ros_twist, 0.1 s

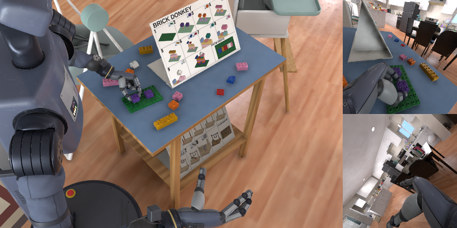R 495 -318 1154, 60 80 7, 80 -60 -5, 96, tips 15 -12 123, 21 106 124, 4 106 125, -13 107 122, -28 104 102. L 285 354 752, 30 -70 -65, -92 -39 0, 16, tips 15 -24 124, 15 -63 126, 7 -45 62, -10 -42 56, -22 -42 51. Base. Camera 330 -738 1936, 6 63 -77, 99 -11 -1

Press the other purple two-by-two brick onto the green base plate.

right_twist: {linear: {x: 0.000, y: 0.000, z: 0.000}, angular: {x: 0.00, y: 0.00, z: 0.00}}
right_gripper: {position: 0.096}
right_thumb: {thumb_x: 0.000, thumb_y: 0.000, thumb_z: 0.000}
right_index: {index_x: 0.000, index_y: 0.000, index_z: 0.000}
right_middle: {middle_x: 0.000, middle_y: 0.000, middle_z: 0.000}
right_ring: {ring_x: 0.000, ring_y: 0.000, ring_z: 0.000}
right_little: {little_x: 0.000, little_y: 0.000, little_z: 0.000}
left_twist: {linear: {x: 0.000, y: 0.000, z: 0.000}, angular: {x: 0.00, y: 0.00, z: 0.00}}
left_gripper: {position: 0.001}
left_thumb: {thumb_x: 0.000, thumb_y: 0.000, thumb_z: 0.000}
left_index: {index_x: 0.000, index_y: 0.000, index_z: 0.000}
left_middle: {middle_x: 0.000, middle_y: 0.000, middle_z: 0.000}
left_ring: {ring_x: 0.000, ring_y: 0.000, ring_z: 0.000}
left_little: {little_x: 0.000, little_y: 0.000, little_z: 0.000}
cmd_vel: {linear: {x: 0.000, y: 0.000}, angular: {z: 0.00}}
